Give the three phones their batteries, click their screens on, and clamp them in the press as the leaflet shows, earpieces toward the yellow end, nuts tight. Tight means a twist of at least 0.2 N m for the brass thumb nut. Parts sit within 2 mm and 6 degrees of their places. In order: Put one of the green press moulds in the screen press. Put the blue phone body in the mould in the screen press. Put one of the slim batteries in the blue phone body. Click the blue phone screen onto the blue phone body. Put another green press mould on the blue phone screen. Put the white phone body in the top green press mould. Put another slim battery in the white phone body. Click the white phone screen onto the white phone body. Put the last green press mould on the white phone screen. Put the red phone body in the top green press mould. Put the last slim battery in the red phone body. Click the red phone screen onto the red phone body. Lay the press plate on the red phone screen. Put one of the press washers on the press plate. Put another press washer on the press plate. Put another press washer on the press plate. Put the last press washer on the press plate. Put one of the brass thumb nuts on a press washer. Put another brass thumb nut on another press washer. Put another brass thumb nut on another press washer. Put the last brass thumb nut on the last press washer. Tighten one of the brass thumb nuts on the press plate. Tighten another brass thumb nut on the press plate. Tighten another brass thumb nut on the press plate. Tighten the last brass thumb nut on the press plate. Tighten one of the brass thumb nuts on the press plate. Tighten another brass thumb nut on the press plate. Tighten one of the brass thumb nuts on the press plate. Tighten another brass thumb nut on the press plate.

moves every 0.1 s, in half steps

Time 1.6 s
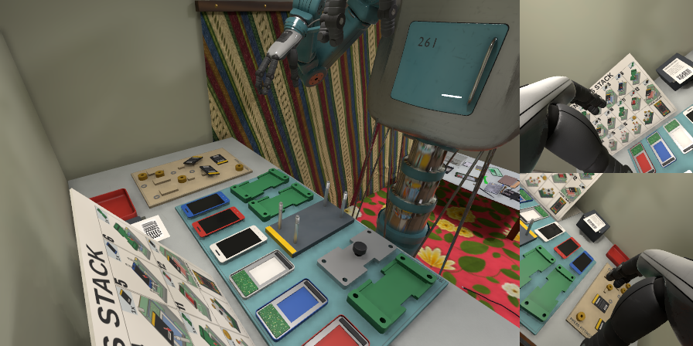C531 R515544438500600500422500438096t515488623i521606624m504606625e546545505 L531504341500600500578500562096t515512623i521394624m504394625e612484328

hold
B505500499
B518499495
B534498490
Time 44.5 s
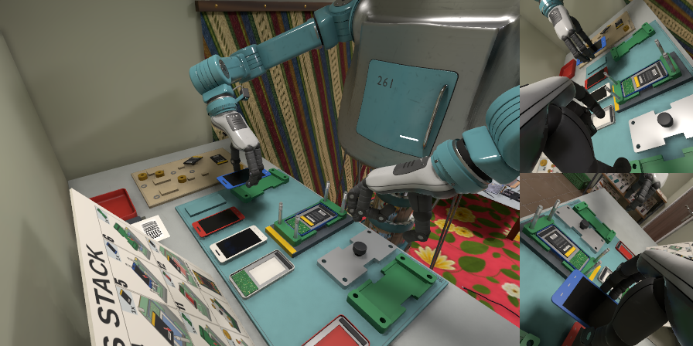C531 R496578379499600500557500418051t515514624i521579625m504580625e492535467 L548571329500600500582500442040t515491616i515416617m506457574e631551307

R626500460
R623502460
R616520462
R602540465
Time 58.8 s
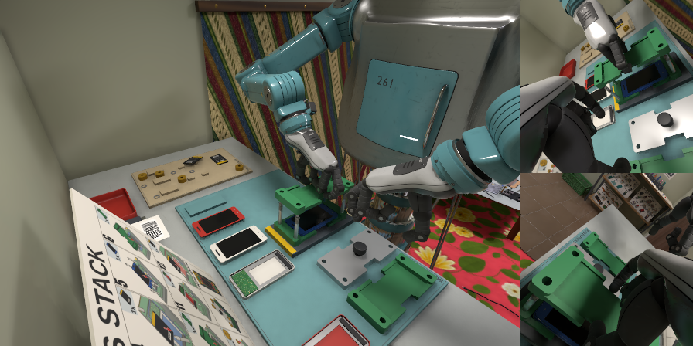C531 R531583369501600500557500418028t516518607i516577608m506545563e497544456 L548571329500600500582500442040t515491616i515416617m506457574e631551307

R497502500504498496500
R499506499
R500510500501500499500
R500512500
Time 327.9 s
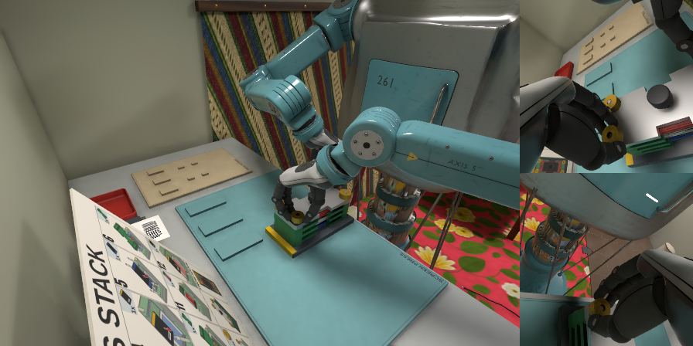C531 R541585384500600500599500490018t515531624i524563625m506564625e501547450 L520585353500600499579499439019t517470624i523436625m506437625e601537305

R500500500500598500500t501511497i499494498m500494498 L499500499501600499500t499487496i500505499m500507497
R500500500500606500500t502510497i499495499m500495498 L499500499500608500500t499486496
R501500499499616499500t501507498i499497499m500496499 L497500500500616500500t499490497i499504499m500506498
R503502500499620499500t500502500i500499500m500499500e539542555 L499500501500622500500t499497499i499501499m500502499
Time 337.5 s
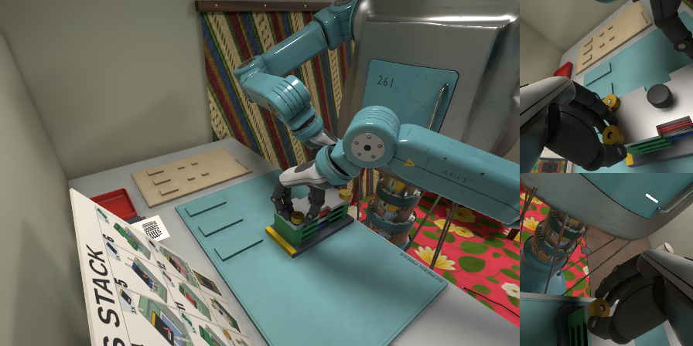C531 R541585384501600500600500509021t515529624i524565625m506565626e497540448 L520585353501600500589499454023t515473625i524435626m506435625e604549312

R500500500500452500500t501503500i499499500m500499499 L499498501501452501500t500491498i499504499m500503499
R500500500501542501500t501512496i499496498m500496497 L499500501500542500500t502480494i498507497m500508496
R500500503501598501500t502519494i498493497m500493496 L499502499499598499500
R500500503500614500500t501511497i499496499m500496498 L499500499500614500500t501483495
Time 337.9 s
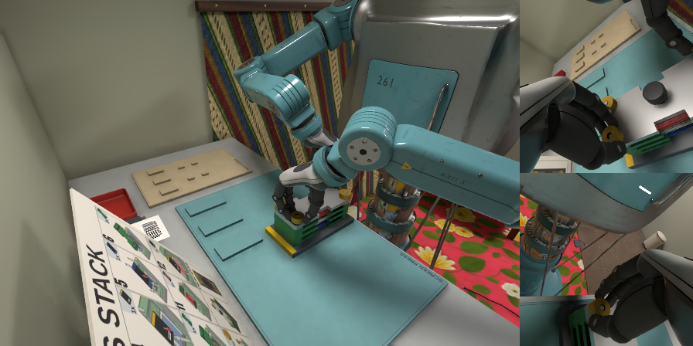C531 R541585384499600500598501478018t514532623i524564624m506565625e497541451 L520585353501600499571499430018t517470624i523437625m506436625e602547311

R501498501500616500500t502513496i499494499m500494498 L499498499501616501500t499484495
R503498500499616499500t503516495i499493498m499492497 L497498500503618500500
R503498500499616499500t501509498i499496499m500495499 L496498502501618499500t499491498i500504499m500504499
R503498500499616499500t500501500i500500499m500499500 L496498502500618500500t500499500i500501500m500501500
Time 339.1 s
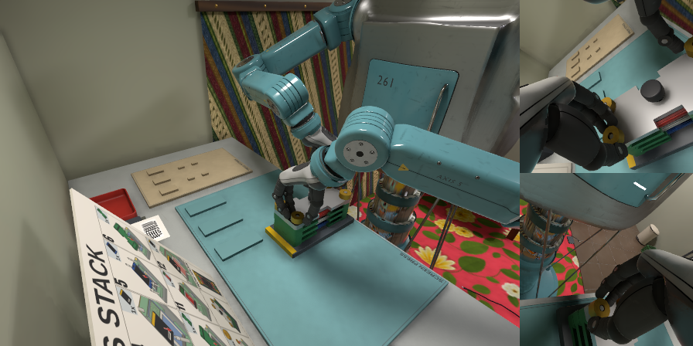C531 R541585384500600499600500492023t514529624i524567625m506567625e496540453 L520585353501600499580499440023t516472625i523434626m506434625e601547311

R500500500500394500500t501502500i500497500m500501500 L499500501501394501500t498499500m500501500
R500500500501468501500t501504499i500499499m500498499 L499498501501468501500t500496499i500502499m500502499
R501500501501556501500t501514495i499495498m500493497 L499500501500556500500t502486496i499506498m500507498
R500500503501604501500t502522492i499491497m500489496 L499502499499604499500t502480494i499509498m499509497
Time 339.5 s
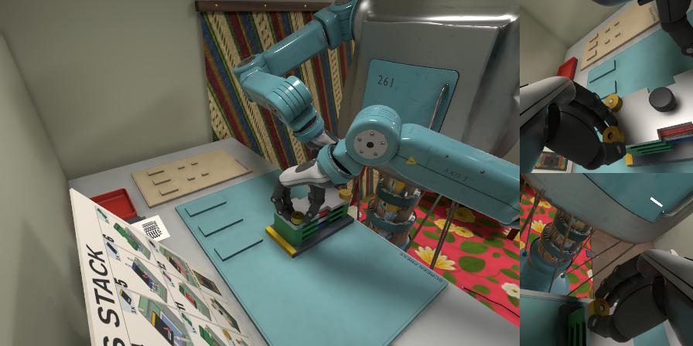C531 R541585384500600500600500495019t514531624i524565625m506565625e497539447 L520585353501600499582499443019t516470624i523436624m507436625e604550312

R501500501500616500500 L499500499500616500500t501479493i499509498m499509497
R503500500499618499500 L497500500503618500500t500481494i499508498
R504498501499616499500t503518494m499491497 L497500500501618499500t499483495m500507498
R504498501499614499500t501509498i499496500m499496499 L497500500500618500500t500492498i499504499m500503499
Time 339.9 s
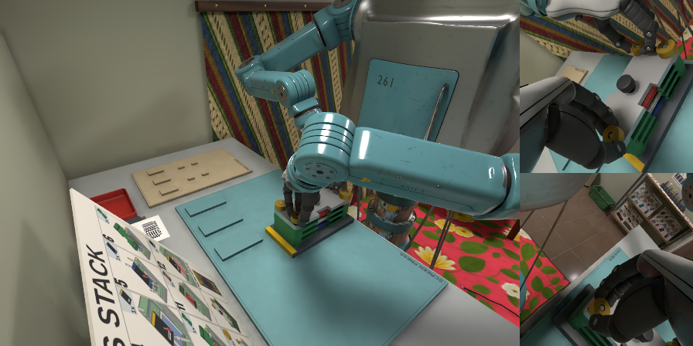C531 R541585384499600501562501422018t514532624i524564624m506565625e496542465 L520585352500600500511500401018t516469624i524437625m506436625e590542315

R503500500499616499500t501500500i500501500m500501500 L496500502500618500500t500500499i500499500m500499500
R501498499499566499500t501499500i500502500 L497498503501566499500t500501500
R501498499499476499500t501499500i500502500m501502500 L499500501499476499500t499502500i500499500m500498500
R499500499499410501500i500502500 L503500500499412499500t499501500i500498500m500497500
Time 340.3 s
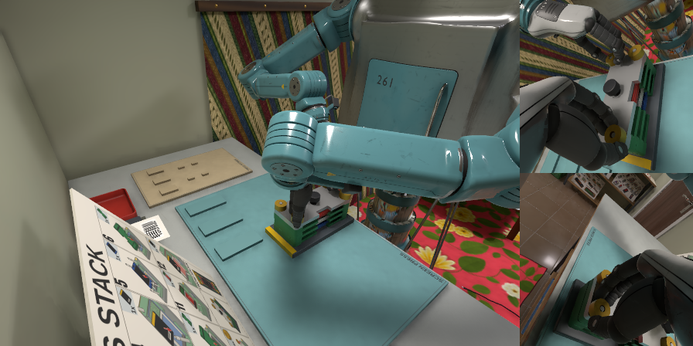C531 R541585384500600500546500411022t515529624i524566625m507567625e499546470 L519585352500600499492499400023t517472624i524434625m506435625e581538320

R499500499499388501500 L503500500500388500500t499501500
R499500499500384500500i500499500 L501500501501384501500
R499500499501384499500t499500499m500499500 L501500501501384501500
R499498499501382499500t500499500m499497500 L501500501501384501500t498496500i500503500m501503500
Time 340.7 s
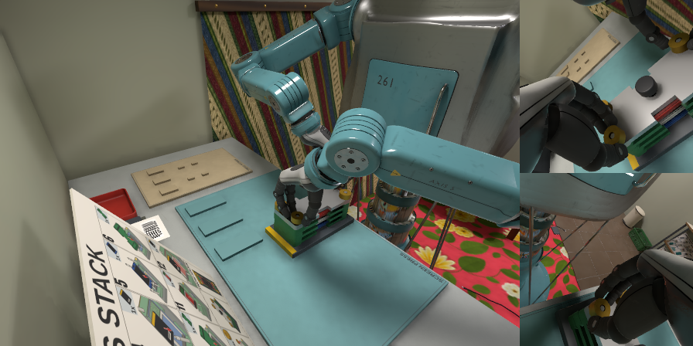C531 R541585384500600500597500475022t514529624i524566625m507567625e494538457 L520585352500600499569499428025t517473624i524433625m506433625e599546312

R499498499500382500500i500497500m499496500 L500500503501384501500t499495499i500501500m501501500
R500500500500404500500t501504499i499499500m499498499 L500500503501406501500t500485496i499506498m500506498
R500500500500488500500t502516495i499494498m500494497 L500500503501488501500t502479493i499509497m499508497
R500500503501570501500t503525491i498489496m500490495 L499500501501570499500
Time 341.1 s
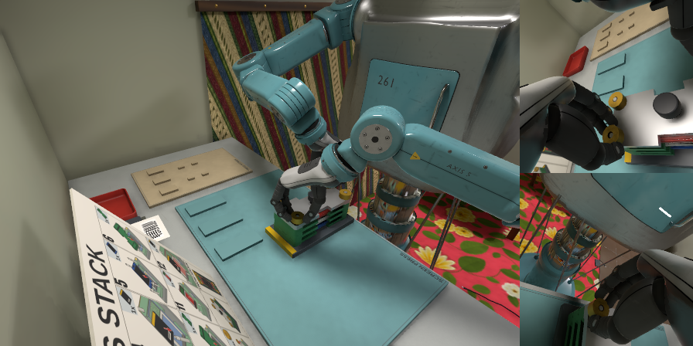C531 R541585384500600500599500510018t515531623i524564625m506564624e497537443 L520585352500600500590500456018t515469624i524436624m506436624e605551312

R500500503500608500500t503524491 L499500501500608497500t503480494i499509498m500508497
R501500501500616500500i498489497m499490496 L499498501500616500500
R503498503500616500500t504522492 L497498503500618500500t502481494
R504498501499616499500t503521493i498490497e519538577 L497500503501618499500t501484495i499507498m500506498
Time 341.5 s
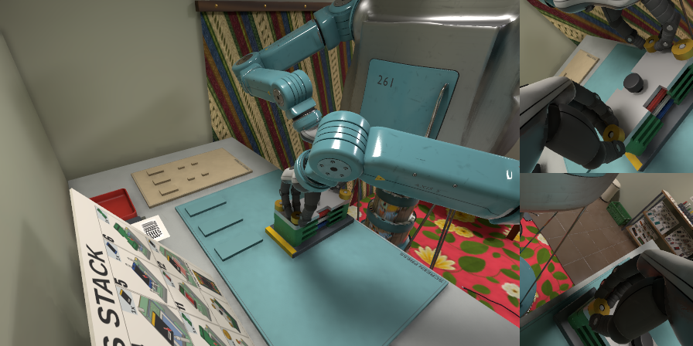C531 R541585384499600501575501433017t514532623i524564625m506564624e495540462 L520585352500600499529499404018t516469624i524436625m506437624e594542312

R503500500499616499500t503519494m500491497 L497498503501618499500t500486495m500505498
R503500500499616499500t503518494i499492497m500493497e544562535 L500498503501618499500t499487496i499506498m500504499
R501498499499584499500t503517495i499492498m500493498 L500498503501584499500t499488496i499505498m500503499
R501498499497538500500t503516495i499493498 L500498503500538497500
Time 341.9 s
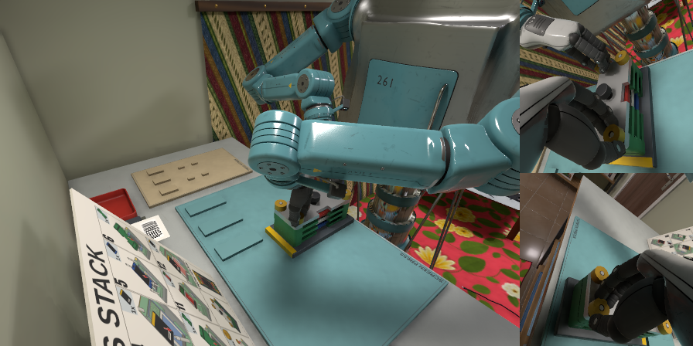C531 R541585384500600501516500401017t514532624i524564625m506564624e502550470 L519585352500600500462500407018t516469624i524436625m506436624e576534323

Rt503515495m500493498
Rt502514496i499494498m500494498 L500498503500504500500t499487496i499506499m500504498
R501498499499500499500 Lt499485495m500505498
Rm500495498 Li499507498
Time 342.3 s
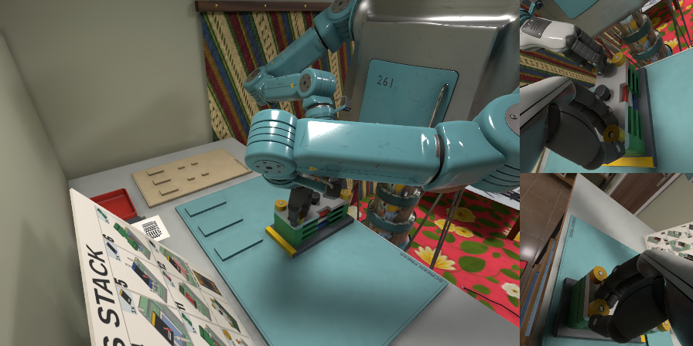C531 R541585384500600500515500401018t514531624i524564625m506564624e503551470 L519585352500600500460500408018t515469624i524436625m506436624e575534324

Rt502513496i499495499 Lt499487496i499506498
Rt501506498i500498499m500498499 Lt500494498i499503499m500502499
Rt500499500i500501500m500501500 Lt500501500i500499500m500499500
Lt500501500i500499500
Rt500499500i500502500m500502500 Lt500501500i500498500m500498500
Rt500499500i500503500m500502500 Lt500501500i500497500m500497500
Rt500499500i500502500m500502500 Lt500501500m500498500
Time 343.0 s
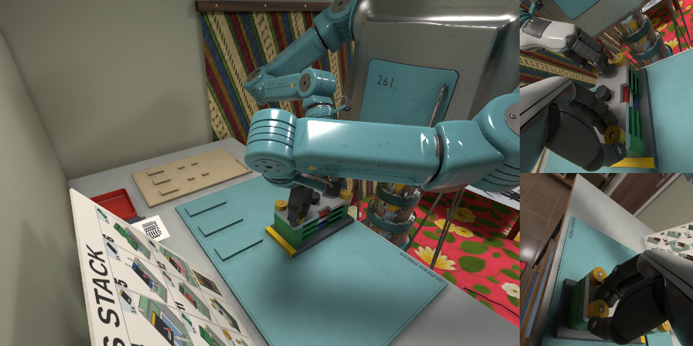C531 R541584384500600499515499401023t514528624i524566625m506566624e503551470 L519585353500600500460500408023t516472624i524434625m506434624e575534324

Rt501499500i500501500m500501500 Lt500501500i500499500
Ri500499500 L500500500500498500500
R500502500501466501500 L501500499500466500500
R499502501501420501500t500499500i500500501 L501500499500420500500
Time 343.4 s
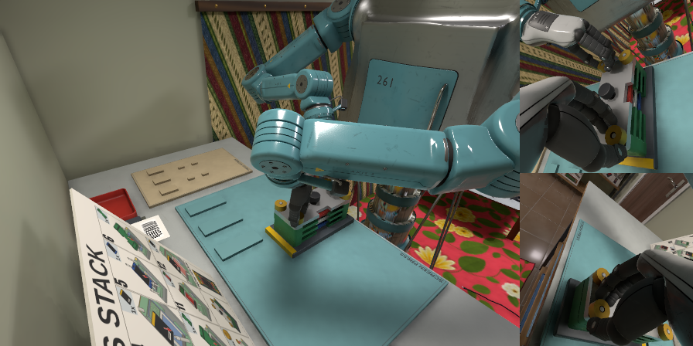C531 R541585384500600500532500405024t515527624i524566625m506567625e501550470 L519584353500600500476500403026t516473624i524432625m506433624e577535322

R497500500500392500500t500498500i500501500m500501500 L503502497500392500500
R497498500501386499500i500502500 L503502500500386500500
R499498499501384499500 L501500501500384500500t500501500m500499500
R499500499500384497500m501501501 L501498501501384501500i500499500
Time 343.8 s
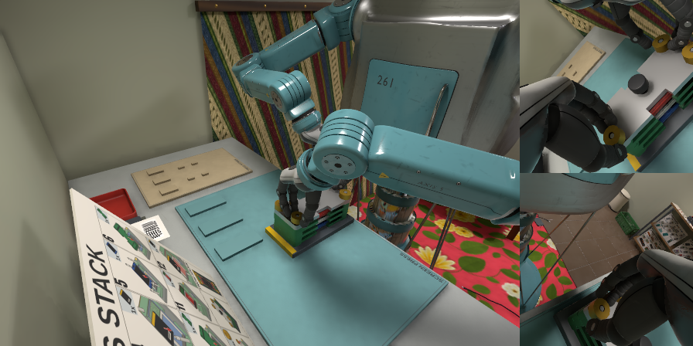C531 R541585384499600500591501459027t514525624i524568625m506568625e495540460 L520585352501600499556498417026t516474624i524432625m506433624e595543312

R499500499500384497500t501504501i500497501m501497501 L501500501501384501500t500496500i500503500m500503501e565550500
R500498500500384500500t501504500 L500500503501384501500m500503501
R500498500500418500500t501505500i500496500m500495500 L500498503500418503500m500504500
R500500500501504501500t501504499m500497499 L499498501500506503500t500499500i500499501m500501500
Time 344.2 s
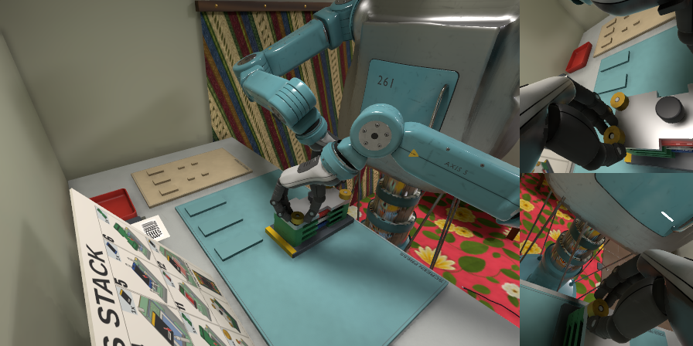C531 R541585384500600500597500522021t515529624i524565626m507565626e497537442 L520584353500600500594500467022t515472624i524435625m506435625e605552313

R501502501501580501500t501511497i499495498m499495498 L499502501500582500500t501489497i499503499m500504498
R500500503500612500500t501514496i499494498m499494497 L499500499500612500500t502482495i499507498m500507497e459462492
R500500503501616499500t502515496i499494498m499493497 L499498499500616500500t501480493i499508497m500508496
R501500501499616499500i499493498 L499498501501616499500t500482494i499508498m500509497
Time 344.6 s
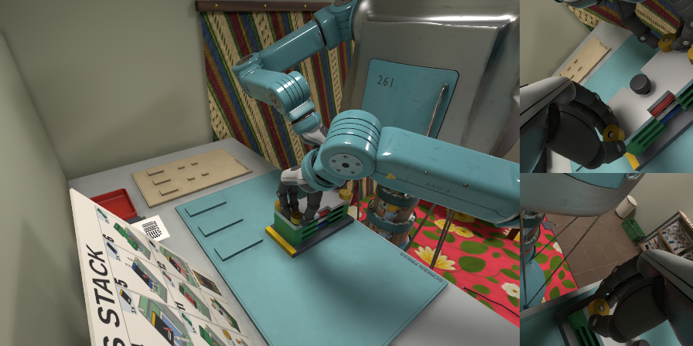C531 R541585384499600501585501447018t515531624i524564625m506564625e495540458 L520585352500600499544499410018t517469624i524436625m507436624e598545312

R503500500499616499500t502511497i499495499m500495498e525544574 L497498503501618499500t500487496i499506499m500507498
R503498500499616499500t500504499i500498500m500498500e542564555 L497498503501618499500t500496499i500502499m500502499
R503498500499606499500t500499500i500501500m500501500 L499498501500608500500t500501500i500499500m500499500
R501498499499532499500t500499500i500502500m500502500 L500498503500532500500t499501500i500498500m500498500
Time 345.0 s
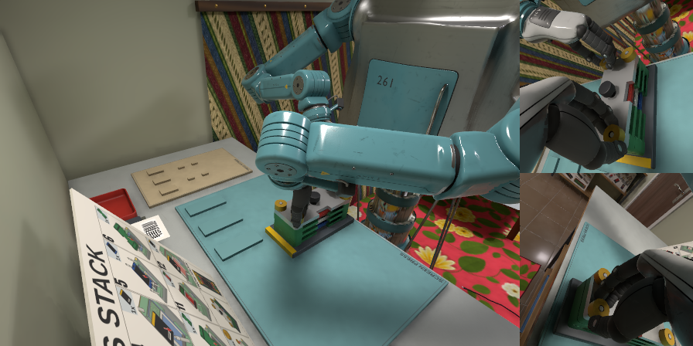C531 R541585384501600500526500404021t514529624i524565625m506565625e501550470 L519585353499600500471500404021t518471624i524435625m507435625e579536321

R500500500500444500500t501498500i500502500m500502500 L501498501500444500500t499502500i500498500m500498500
R499502499499398501500i500502500 L503500500500396500500m500498500
R499500499500386500500m500501500 L503500500500386500500i499500500
R499498499500384500500 L501500501500384500500
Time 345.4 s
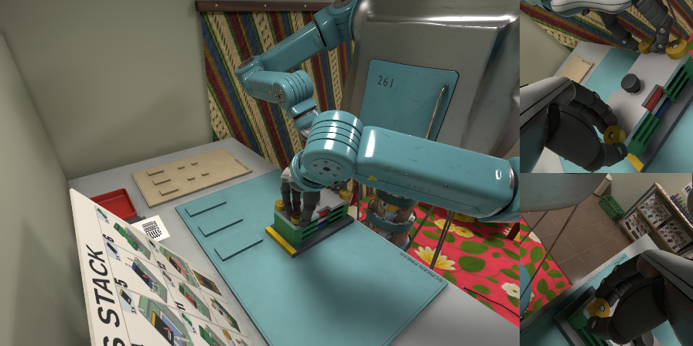C531 R541585384499600500583501444024t515528624i524567625m506567625e496542464 L520585353500600499542499409024t516472624i524434625m507433625e592543314

R499498499499382499500m501500500 L501500501501384501500t499500500i500499500
R500500500501382499500 L501500501501386501500i500503500m500504500e559540497
R500500500501384499500t501508499i499497500m500496499 L500500503501386501500t499500500
R500498500t500503500i500496500m500496500 L499498501501434501500
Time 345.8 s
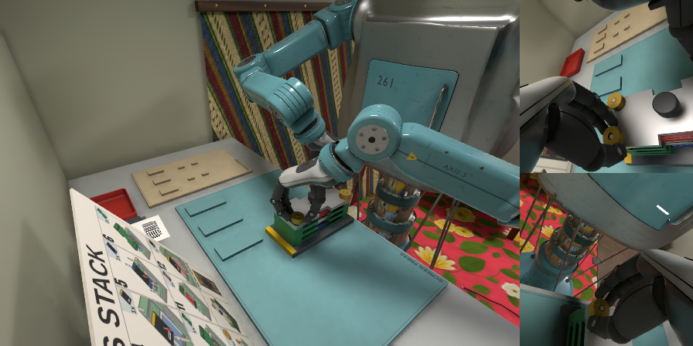C531 R541585384501600500598499521021t516530624i524566625m506566625e497538444 L520585353500600500594500466022t515473624i523436625m507435625e605551313

R501498501501524501500t501508498i499496499m500496498 L500500500501524501500t500494499i500500499m500501499
R501500501501590501500t501517494i499492497m500492496 L500502500500590500500t501484496i499504499m499506498
R501500501500612500500t502522492i498491497m499490496 L499500499500612500500t502476492i499509497m499510496
R501500501500614500500t502519494i499493498m499491497 L499498499500616500500
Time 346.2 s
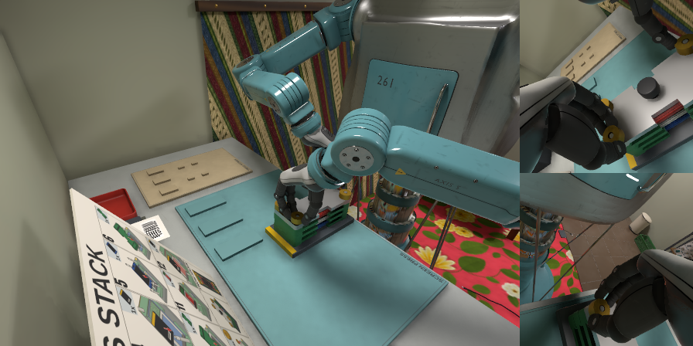C531 R541585384499600500592501461018t515531624i524564625m506565625e496540455 L520585352500600499559499419018t517469624i523436625m506437625e600546311

R503498500499616499500t501519494i499492498m499490497 L497498500500618500500t500479493i499510497m500510496
R503498500499616499500t501512496i499495499m500494498 L499498501501620499500t499487496i499506498m500506498
R501500499499614499500t500503499i500499499m500499499 L499498501501618499500t499497500i499501500m500502500
R501498499499594499500t500499500i500501500m500501500 L499498501501596499500t500501500i500499500m500499500
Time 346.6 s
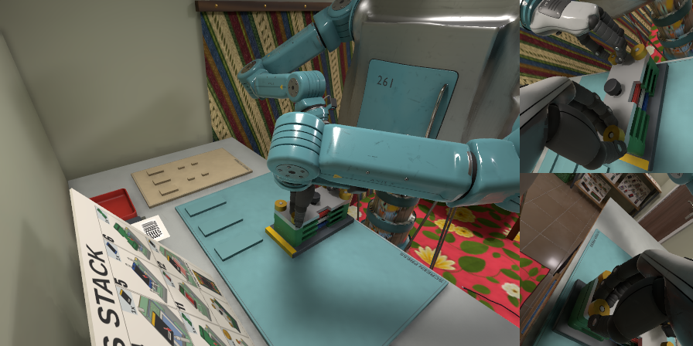C531 R541585384500600500535500406020t515530624i524564625m506566625e498545469 L519585352500600500480500402019t518470624i523436625m506436625e582538319

R501498499500514500500t501499500i500502500m500502500 L499498501500516500500t500501500i500499500m500499500
R499500499500432500500t501499500i500502500e478468483 L500500500500434500500t499502500i500498500m500498500
R497502497501392501500 L501500499500392500500m500498500
R497500497500384500500 L501500501500384500500
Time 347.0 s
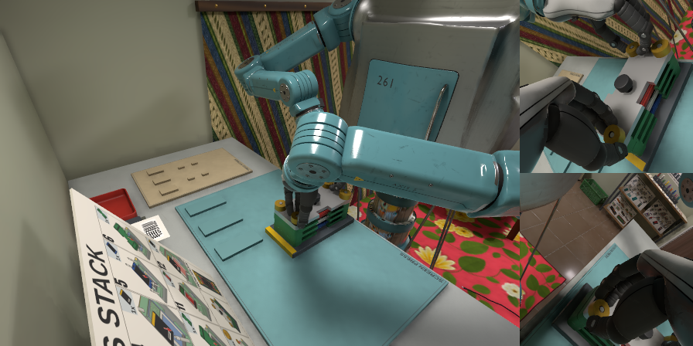C531 R541585384499600500572501431023t516528624i524566625m506567625e496542466 L519585352500600499526499403024t517472624i524433625m506434625e588541315

R497498500501384499500i500499500 L501498501501384501500m500499500
R497498500501382499500t499499500i500501501m500499500 L503500503501386501500t498498500m500501500e575544489
R500500500501382499500i500498501m500496501 L502500504501384501500t498499500i500503500m500503500e556554513
R501500499501386499500i500497500 L500500503501386501500
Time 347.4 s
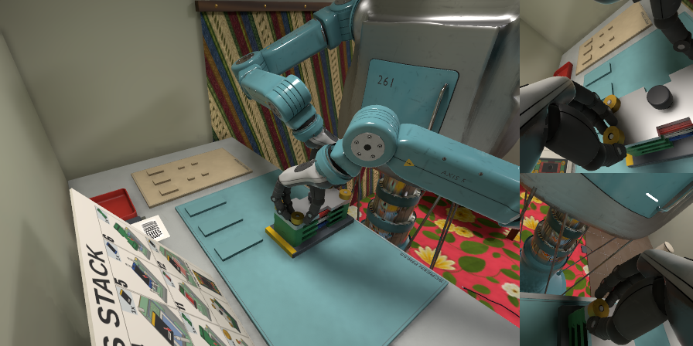C531 R541585384500600500600500508023t515528624i524566625m506565626e495537448 L520585353501600500589499455023t515472625i524435625m506435625e604550313

R500500500501450499500t500504499i499498499m500499499 L499498501501450501500i500503500m501500500
R500498500501540499500t501514497i499495498m500496497 L499500499500542500500t501492498i500501500m500503499
R500500503501598501500t502521494i498492498m500493496 L499502499499600499500t502484496i499504499m500507498
R500500503500614500500i499491498m500492497 L499500499500614500500t501483495i499505498m499508497
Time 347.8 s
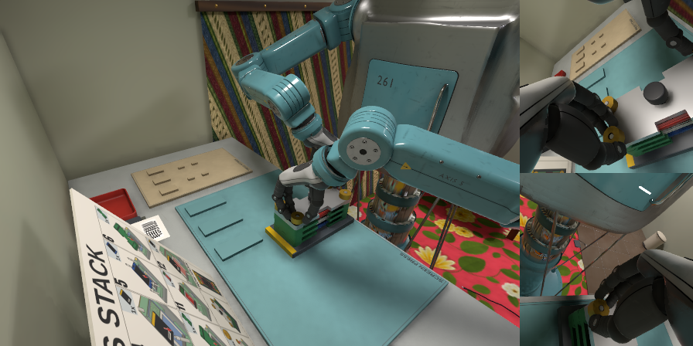C531 R541585384499600500598501478018t514531624i524564625m506564624e495538450 L520585353501600499571499430019t517470624i523436625m506436625e602548312

R501500501500616500500t503521493i498490497m500490496 L499500499501616501500t500483495i499506498
R504500501499616499500e511524583 L497500500501618499500t499482495i499507498m500509497
R504500501499616499500t502511497i499494498m500494498e531550566 L497498500501618499500t499490497i500504499m500505498
R503500500499616499500t500501500i501500500m499500500 L496498502500618500500t500499500i500501500m500501500
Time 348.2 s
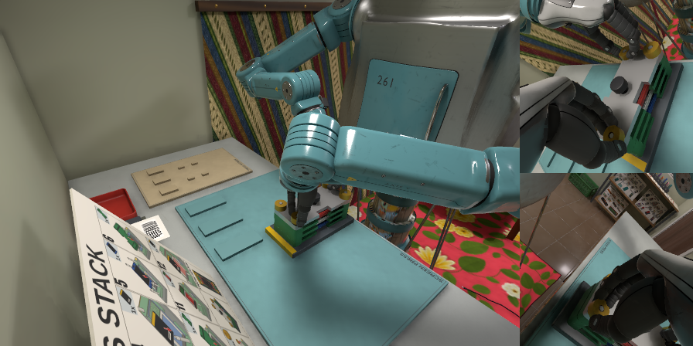C531 R541585384499600501549501413018t514531624i524564625m506564624e497544468 L520585352500600500495500400019t518469624i524436625m506436625e586540317

R501498499499582499500t501499500i500501500m500501500 L499498501500582500500t500501500i500499500m500499500
R501500499499496499500t501499500i500502500m500502500 L499498501500496500500t499502500i499499500m500498500
R500500500500420500500t501499500i500503500m500502500 L500500500500422500500t498502500i500498500m500497500
R499500499500390500500i500502500 L503502500500390500500i500498500
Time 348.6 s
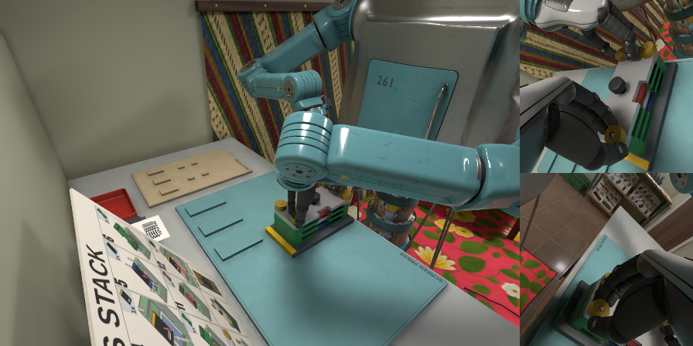C531 R541585384499600501560501420023t514529624i524566625m506567625e498545468 L519585352500600499509499400024t517472624i523434625m506434625e584539318

R499498499500386500500e481470437 L501500501500384500500
R499498499499384499500t500500499 L501500501500384500500m500499500
R500500500500382497500t501502500i500499500m501498500 L501500501501384501500t498497500i500502500m500503500e570536485
R500500500501382499500i500497501m501496501 L500500503501384501500t498496500i500504500m500504500
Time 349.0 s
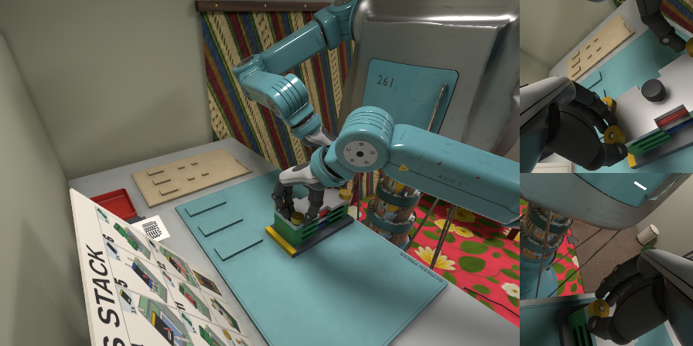C531 R541585384500600499600500492022t515529624i524566625m506566625e496540453 L520585353501600499581499441023t516472625i524434625m506434625e602547311

R500498497501394501500 L500500503501394501500t499499500m500504500
R500500500501468501500t500502500i499500500m500499500 L499498501501470501500t500496499i500499500m500501499
R500500503501556501500t500513496i499495498m499495497 L499500501500558500500t501489497i500502499m500503498
R500500503500604500500t501521493i499492497m499492496 L500502500500604500500t502484495i499505498m500506497
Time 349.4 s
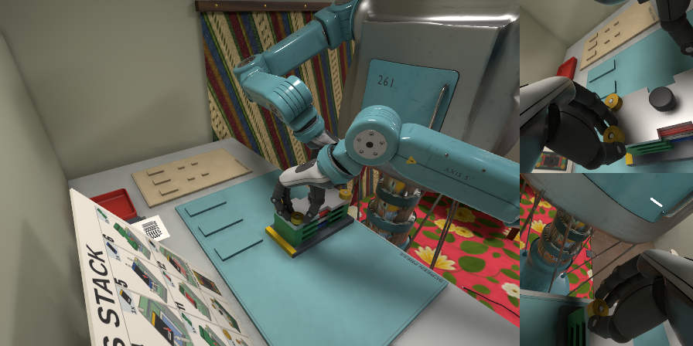C531 R541585384499600500600501495019t514530624i524565625m506565625e497539447 L520585353501600499582499442019t516470624i524435625m506436625e604549311

R501500501500616500500t503517495i499493498m500493497 L497500500500614500500t501484495m500506497
R501500501501616499500t503517495i499492498m500492497 L497498500501618499500t500484495i499506499m500507498
R504500501499616499500t503516495 L499498501501618499500t500483495
R504500501499618499500t503515495i499493498e531546564 L497498503501620499500i499507498m500508498
